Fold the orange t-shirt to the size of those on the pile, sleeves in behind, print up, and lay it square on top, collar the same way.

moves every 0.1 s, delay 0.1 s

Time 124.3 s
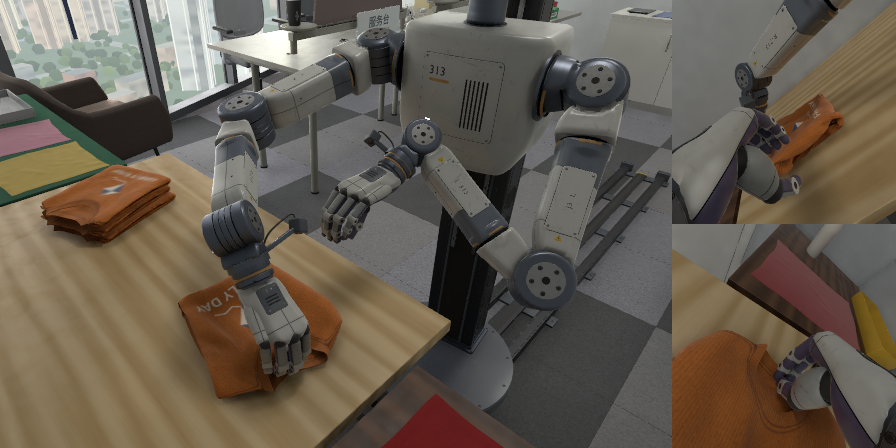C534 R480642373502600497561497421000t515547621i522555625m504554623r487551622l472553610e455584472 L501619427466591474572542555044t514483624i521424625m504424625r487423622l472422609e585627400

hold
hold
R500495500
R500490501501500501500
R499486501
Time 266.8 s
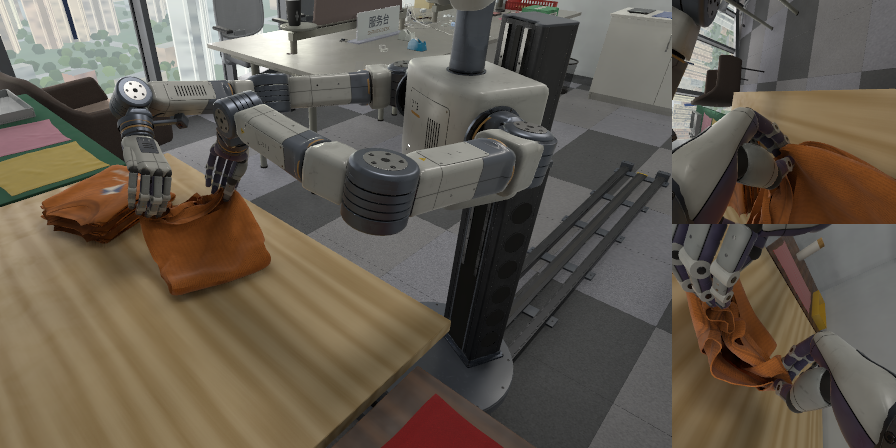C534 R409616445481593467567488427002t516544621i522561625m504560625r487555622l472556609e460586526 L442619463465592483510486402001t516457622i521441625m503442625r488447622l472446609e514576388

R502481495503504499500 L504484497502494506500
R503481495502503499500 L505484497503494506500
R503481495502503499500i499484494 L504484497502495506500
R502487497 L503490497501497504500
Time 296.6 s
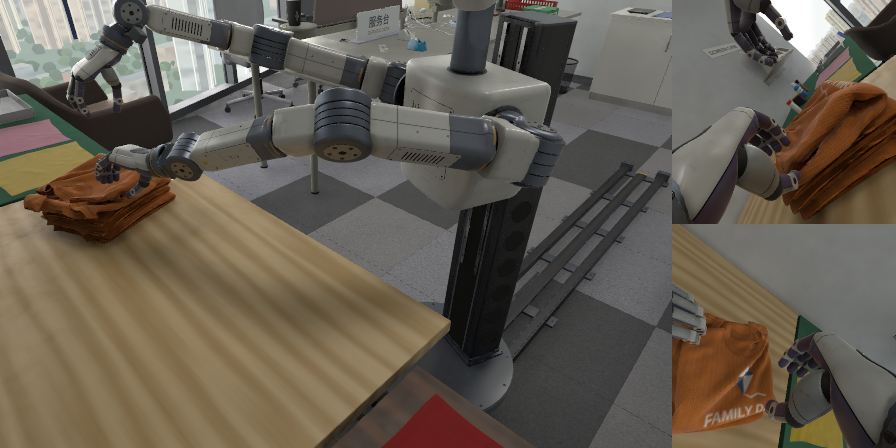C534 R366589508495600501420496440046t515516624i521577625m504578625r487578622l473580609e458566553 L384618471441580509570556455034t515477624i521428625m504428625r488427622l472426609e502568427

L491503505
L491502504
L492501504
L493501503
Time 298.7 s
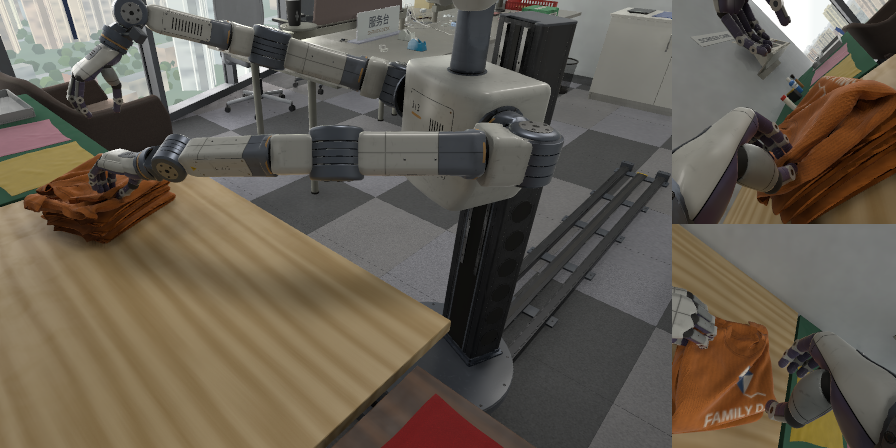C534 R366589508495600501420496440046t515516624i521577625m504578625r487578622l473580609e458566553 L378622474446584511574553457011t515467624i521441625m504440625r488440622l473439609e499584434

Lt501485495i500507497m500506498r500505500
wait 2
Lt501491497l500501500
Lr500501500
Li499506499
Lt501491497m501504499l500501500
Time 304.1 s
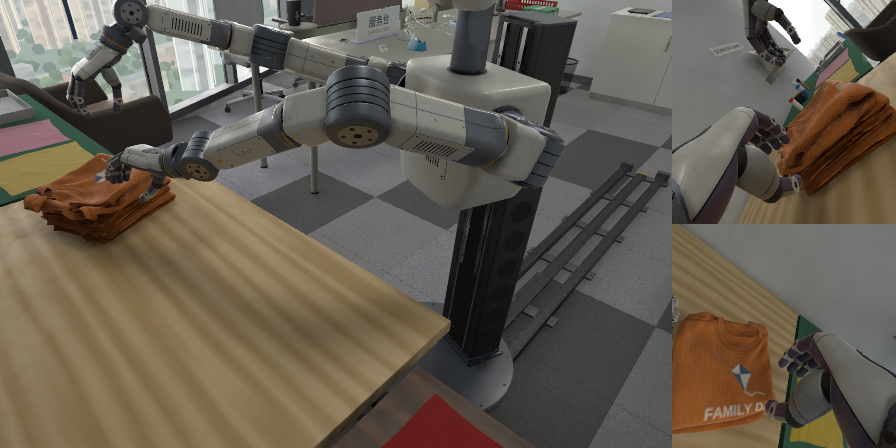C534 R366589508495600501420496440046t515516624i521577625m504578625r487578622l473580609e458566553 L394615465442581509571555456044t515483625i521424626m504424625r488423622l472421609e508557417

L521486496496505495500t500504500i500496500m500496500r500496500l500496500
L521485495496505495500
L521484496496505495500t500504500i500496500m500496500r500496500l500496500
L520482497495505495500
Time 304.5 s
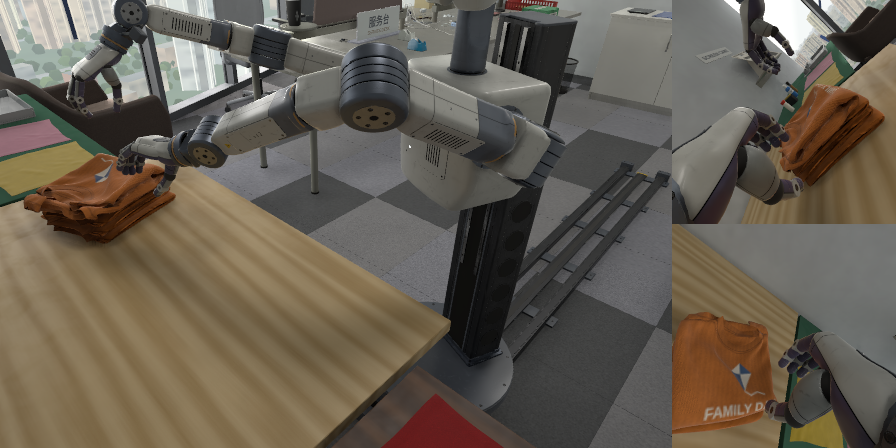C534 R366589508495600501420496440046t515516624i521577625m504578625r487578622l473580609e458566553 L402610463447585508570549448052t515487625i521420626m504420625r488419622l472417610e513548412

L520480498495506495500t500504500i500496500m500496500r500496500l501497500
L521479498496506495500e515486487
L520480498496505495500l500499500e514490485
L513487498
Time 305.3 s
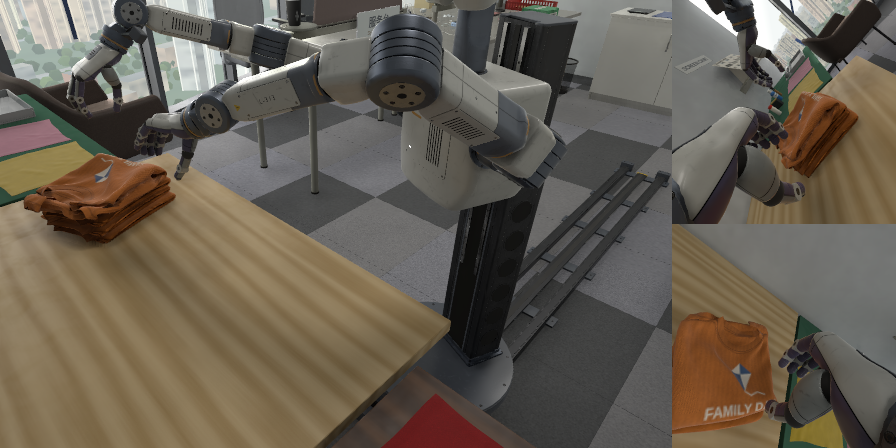C534 R366589508495600501420496440046t515516624i521577625m504578625r487578622l473580609e458566553 L415599461456590505568537437062t515492625i521415626m504414625r488414622l472412610e521539407

hold
R501499507500499500500t500497500i500503500m500503500r500503500l500503500 L502499500500501499500t500502500i500498500m500498500r500498500l500498499
R502499515t500494500i500506500m500506500r500506500l500505500 L504498501499501499500t500504500i500496500m500496500r500496500l500496499
R503498520499498500500 L505497500498501498500
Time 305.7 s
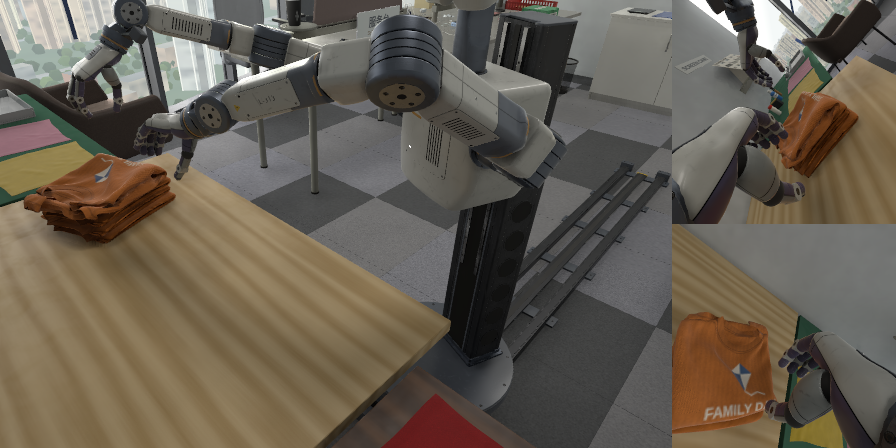C534 R366589508495600501420496440046t515516624i521577625m504578625r487578622l473580609e459566554 L415599461457590505568537437062t515492625i521415626m504414625r488414622l472412610e521539406

R503497520499498501500t500495500i500505500m501504500r500505500l500504500 L506497501t500505500i500495500m500496500r500495500l500496499
R503497520499498501500t500496500i500504500m501504500r500504500l500504500 L506497501499501498500m500497500r500497500e502501495
R503497519500498501500t500495500i500505500m500505500r500505500l500504500 L505498500499501498500t500504500i500496500m500496500r500496500l500497499e502503493
R503497519500498500500t500495500i500505500m500505500r500505500 L505498500499501498500t500503500
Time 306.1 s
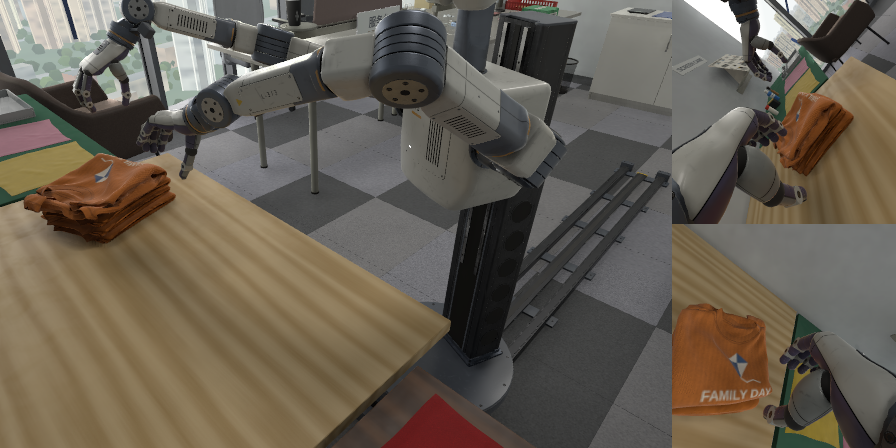C534 R367588515494600500421495438059t515510624i521584625m504584625r487584622l472587609e460566561 L417598461458591504568534435072t515497625i521409626m504410625r487409622l472407608e522538406

R503497519500498500500t500495500i500505500m500505500r500505500l500503499 L505498500499501499500t500504500i500496500m500496500r500496500l500496498
R503498520499498500500t500495500i500504500m500504500r500504500l500504498 L506497501499501499500
R503498520499498501500t500495500i500505500m500505500r500505500l500506498 L506497501498501498500t500504500i500496500m500496500r500496500l500496498e502501495
R503498519499498501500t500495500i500504500m500505500r500504500l500505498 L506497501498501498500
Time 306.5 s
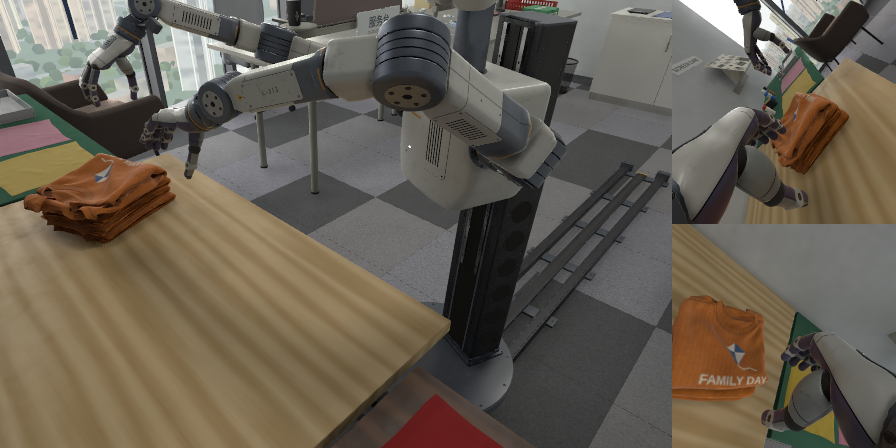C534 R369586523494600499423494436072t515503624i521590625m504590625r487591622l472591609e461567567 L420597461460592503568532434082t515502625i521404626m504405625r487404622l472405607e523538404

R502498519500498500500t500495500i500505500m500506500r500506500l499507497 L505497500499501498500t500504500i499497500m500496500r500496500l499495498
R503498519500497500500t500496500i500504500 L505497500499502498500
R503497519t500495500i500506500m500505500r500506500l500505497e505498511 L505497500t500504500i500496500m500496500r500496500l500495498e502503494
R503497519499498501500t500496500m500504500e505498512 L506498500499501499500e502503494
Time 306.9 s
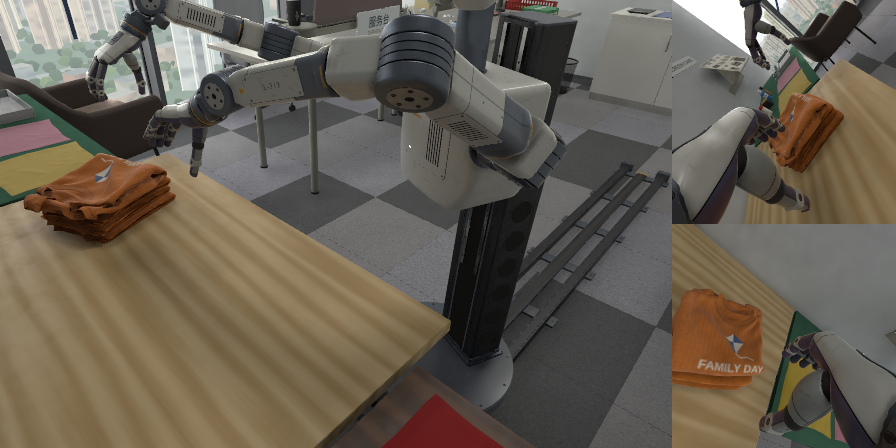C534 R370586531493600498425493434085t515497624i521596625m504597626r487597622l472596607e462568571 L422596461463593502567528432091t515506625i521400626m504401625r487400622l472401605e524539402

R503497519499498501500t500495500i500505500m500506500r500505500l499506497 L506497501499501499500t500503499i500496499m500496500r500496500l500496498e502502495
R503497519l499506497 L506497501498501498500e502500497
R503497520500498500500t500495499i500504499m500505500r501505500l499507497 L505497501t500503499i500497499m500496500r500496500l499496498e502499498
R502498519500498500500i500503499 L505498501499501498500e502498499
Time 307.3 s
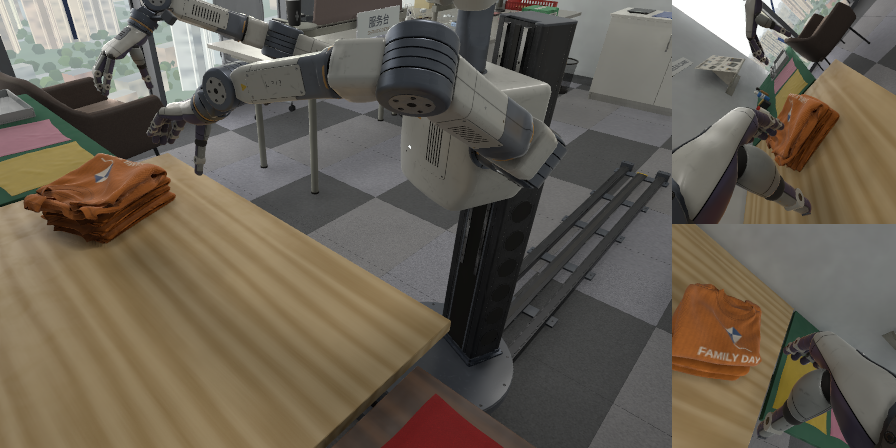C534 R371585538492600497427492432096t515491624i521603625m504603626r487603622l473600605e465567576 L424595461464593501567526430096t515509624i521396625m504397625r487396622l472398603e525539400

R502498518499498500500 L505498500499501498500l500499499e502498499
R502498512
R501499505500499500500
hold
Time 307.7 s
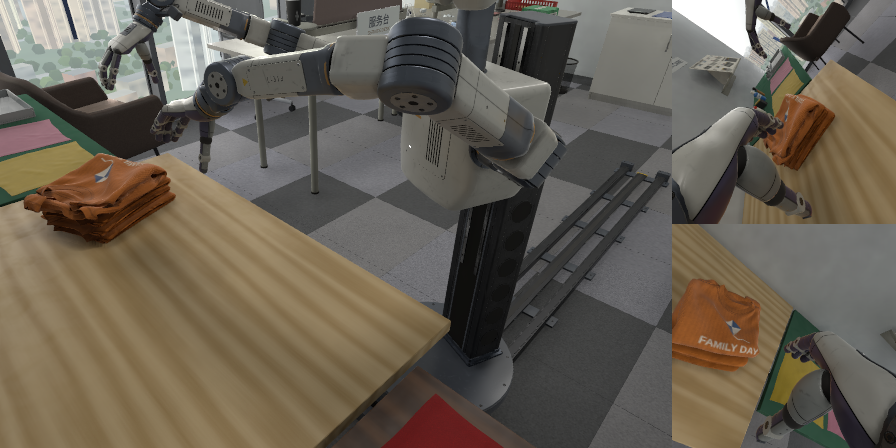C534 R372584545492600496429491430096t515488623i521606624m504606626r488607622l472604602e466568579 L426594461467594500567524429096t515512623i521394624m504394625r487393622l472398603e525539400

L500500499
hold
hold
hold
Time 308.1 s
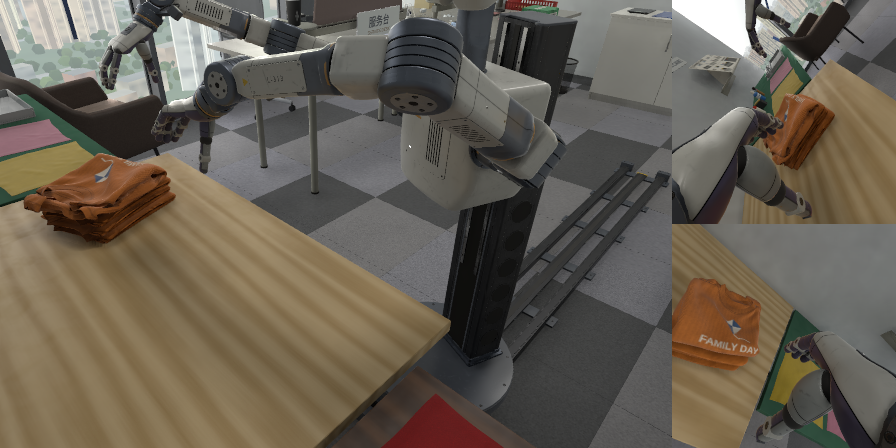C534 R372584545491600497429491430096t515488623i521606624m504606626r488607622l472604602e466567579 L426594461467594500567523429096t515512623i521394624m504394625r487393622l472399604e525539400

hold
L500500500
hold
hold
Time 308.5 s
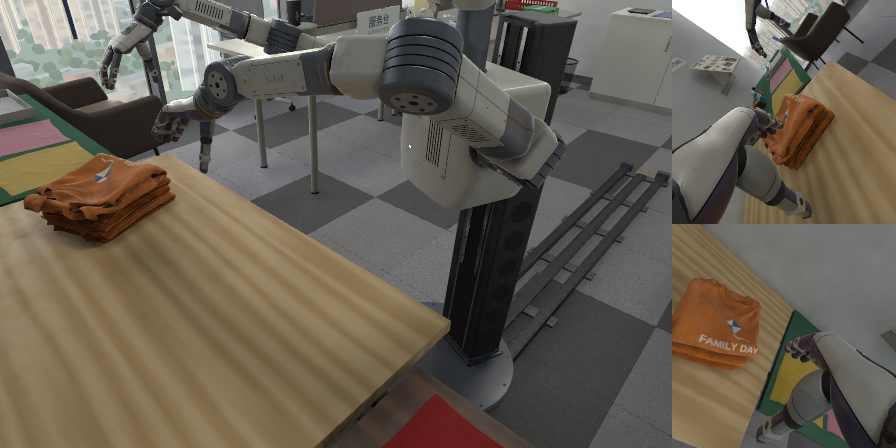C534 R372584545491600497429492430096t515488623i521606624m504606626r488607622l472604602e466567579 L426594461467594500567523429096t515512623i521394624m504394625r487393622l472399604e525539400

hold
hold
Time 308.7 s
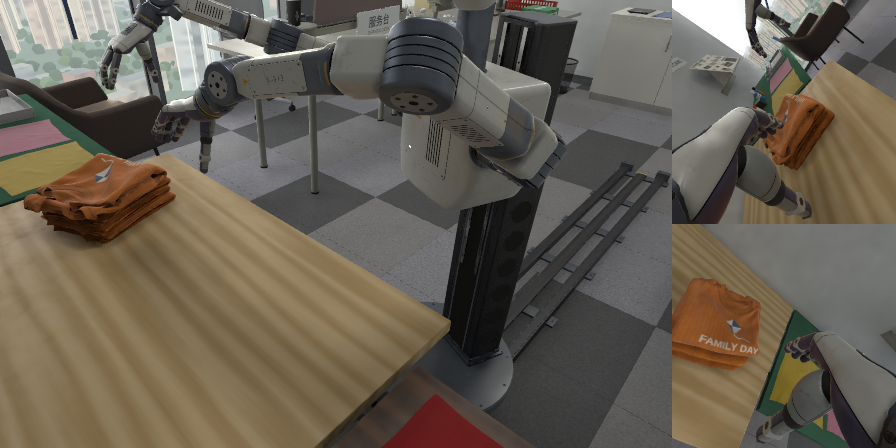C534 R372584545491600497429491430096t515488623i521606624m504606626r488607622l472604602e466567579 L426594461467594500567524429096t515512623i521394624m504394625r487393622l472399604e525539400

hold
hold
hold
hold
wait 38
done
